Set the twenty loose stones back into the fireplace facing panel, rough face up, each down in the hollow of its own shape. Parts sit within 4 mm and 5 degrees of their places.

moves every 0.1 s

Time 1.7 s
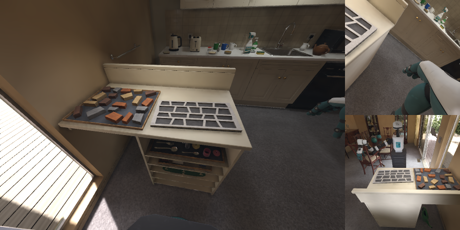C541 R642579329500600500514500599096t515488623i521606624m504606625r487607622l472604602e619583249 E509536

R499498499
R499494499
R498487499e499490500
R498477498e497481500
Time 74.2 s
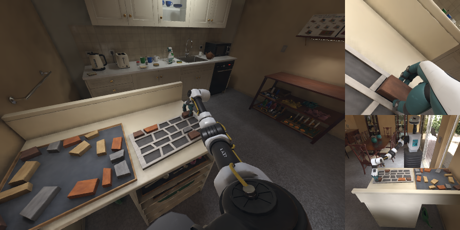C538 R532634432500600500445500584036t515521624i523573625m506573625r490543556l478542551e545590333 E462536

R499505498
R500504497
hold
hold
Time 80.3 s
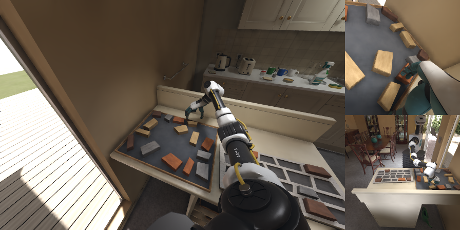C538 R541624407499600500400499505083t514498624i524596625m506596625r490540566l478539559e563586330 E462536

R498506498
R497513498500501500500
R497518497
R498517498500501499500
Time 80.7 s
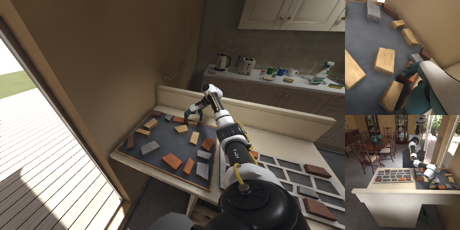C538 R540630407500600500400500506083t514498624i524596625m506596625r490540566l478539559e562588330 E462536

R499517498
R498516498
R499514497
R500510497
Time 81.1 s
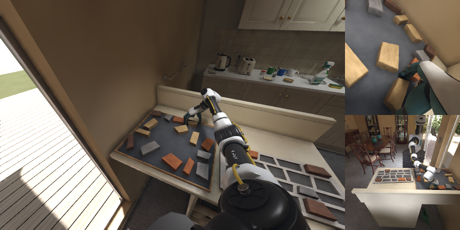C538 R539636407500600500400500506083t514498624i524596625m506596625r490540566l478539559e560590329 E462536

R500505498
hold
hold
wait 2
R500498497
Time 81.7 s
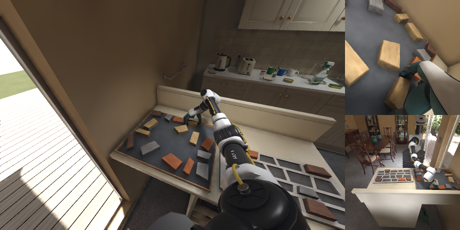C538 R539638407500600500400500506083t514498624i524596625m506596625r490540566l478539559e560590329 E462536

R499498497
hold
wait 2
Rt501512500i500489500m500488500
Ri500488500
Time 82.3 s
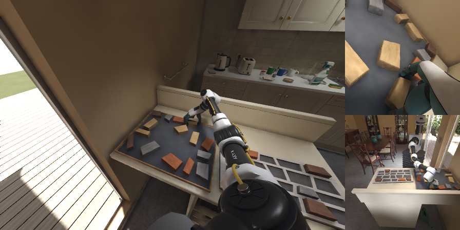C538 R539638407500600500400500506072t515503624i524590626m506590625r490540566l478539559e560590329 E462536

Rt500512500i500489500m500488500
Rt500506500i499500500m500497499
Rt501524498i499493500m500489498r500500498l501501498
Rt502541493i499485499m500481496r500500497
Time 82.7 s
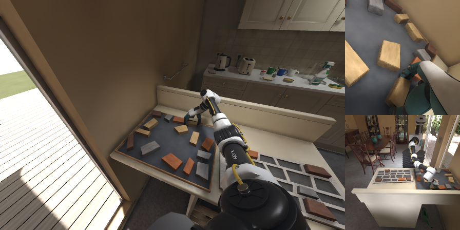C538 R539638407500600500400500506065t516507624i523585626m506589625r490540565l479539558e560590329 E462536

R500495498t503545490i499480498m500476495l501501497
R500491498t502546488i498477497m500472494r500500497
R500483498r500500497l500500498
R499473497l500500498
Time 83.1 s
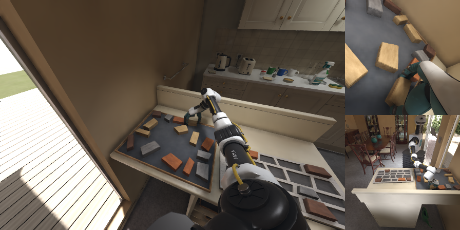C538 R539634407500600500400500506063t516509625i523584626m507588625r490540562l479540556e560589329 E462536

R498469498500502500500t502544488i499479497m499473494r500500497l500500498
R495473500500506500500t502541490i499481497m499475495l500501498
R489480503500513500500t502536492i499483498m499479496r500501497l500501498
R481485507500520500500t501533494i499486499m500481497r500501497l500501498
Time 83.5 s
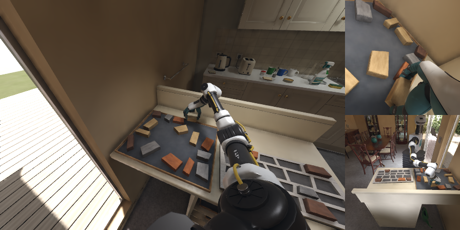C538 R536625408501600500402501518063t515508625i524584626m506588625r490541559l478541553e563588329 E462536

R475490510500528500500t501530495i499488499m500482497l500501498
R471494511500534500500t501528496i499489499r500501498l500501498
R470497510501537500500t501526496m499483497
R470498509501538501500r500501499
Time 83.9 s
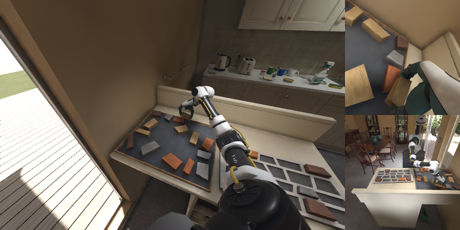C538 R525624413501600500420501560064t515508624i524584626m506588625r490542556l478542551e563595326 E462536

R472498507501538501500t501530496i499488499m499482497r500502499
R474497505500538500500t501534495i499486499m500480497
R475498503500538500500t501536493i499485498m500479496
R477498502500538500500t502537493i499484498
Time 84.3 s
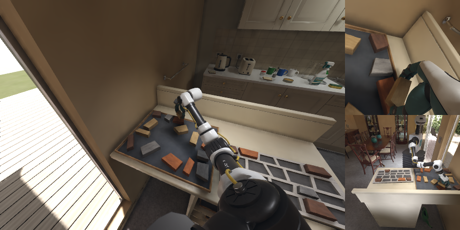C538 R515624416499600500460500592063t515508624i524584625m506588625r490543556l478542551e551604323 E462536

R478498500500539500500t502539492i499483498m499477496
R480497497500539499500
R482498495500538499500
R484498493500538499500t502538492i499484498m500478495
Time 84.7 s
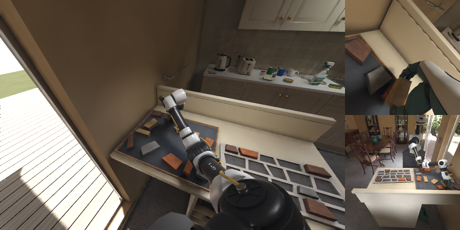C538 R508624415499600500512500599063t515508624i524583625m506588625r490543556l478542551e532609322 E462536

R485498491500538499500t502537493i499485499m500479496
R486498490500538499500
R488498488499538500500t501535494i499486499m500480496
R490498486499538500500t501534494
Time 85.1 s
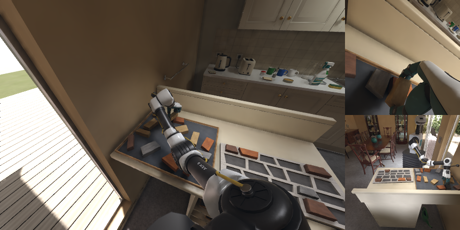C538 R503624412499600500560500580063t515508624i524584626m507588625r490543556l478542551e516606321 E462536

R492497484500536500500
R493498484500533499500
R495497486500526499500
R497498490500518500500
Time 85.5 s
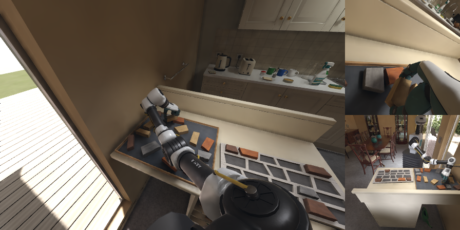C538 R500624406500600501587499549063t515508624i524584626m507588625r490543556l478542551e506601322 E462536

R499498494500510500500
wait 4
Rt502533494m499481496
R500498499
hold
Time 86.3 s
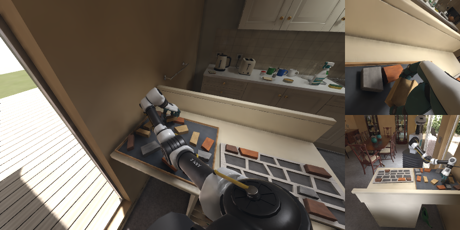C538 R500624406500600500590500544063t515508624i524584626m506588625r490543556l478542551e505599322 E462536

hold
hold
B499501497
B497506489
B493512477
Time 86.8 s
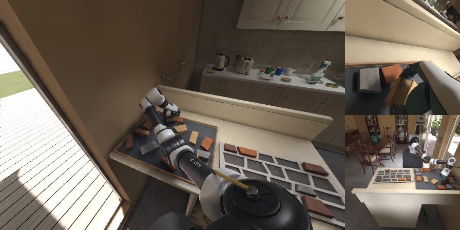C538 R500624405500600500590500544063t516508624i524584626m506588625r490543556l478542551e504599321 E462536

B490519464
B487525452
B485530441
B482534433
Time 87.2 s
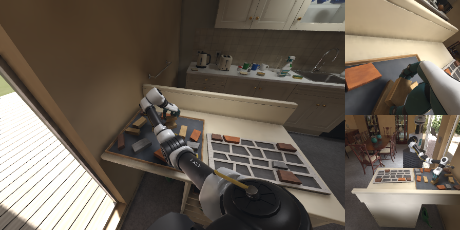C538 R500624405500600500590500544063t516508624i524584626m506588625r490543556l478542551e503600323 E462536

B481538426
B480541421
B480542418
B480542418
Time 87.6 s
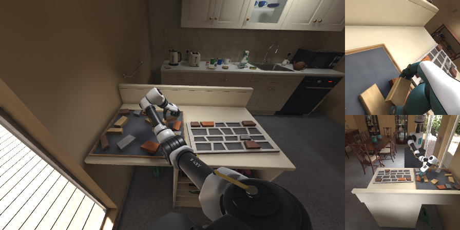C538 R500624406500600500590500544063t516508624i524584626m506588625r490543556l478542551e502599324 E462536

B480541421
B481539425
B482535431
B484531439
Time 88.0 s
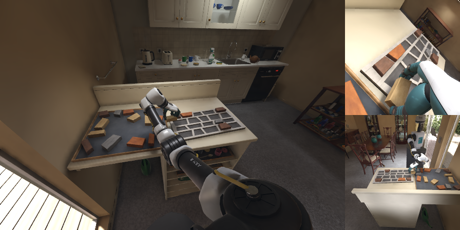C538 R500624406500600500590500544063t516508624i524584626m506588625r490543556l478542551e503599325 E462536

B486526449
B490521460
B493514472
B496507486
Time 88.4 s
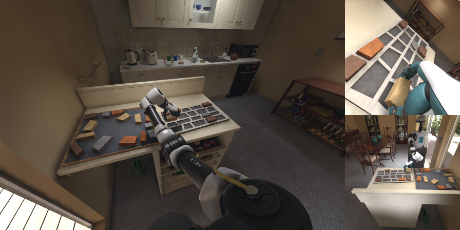C538 R500624407500600501590500544063t516508624i524584626m506588625r490543556l478542551e505599324 E462536

hold
hold
hold
hold
